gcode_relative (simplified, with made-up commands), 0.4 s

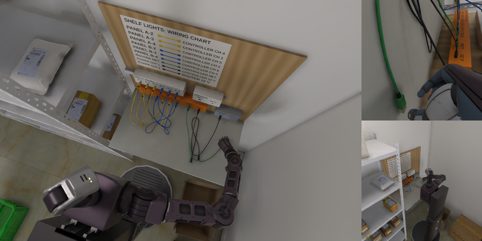R 493 -455 891, 66 -25 -71, 35 94 0, 12, tips 12 22 105, 13 57 105, 6 36 62, -9 34 55, -18 33 50. Base. Camera 170 -274 1977, 31 10 -94, 31 -95 1

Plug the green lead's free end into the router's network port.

G91 G1 X0.2 Y-1.2 Z-7.6
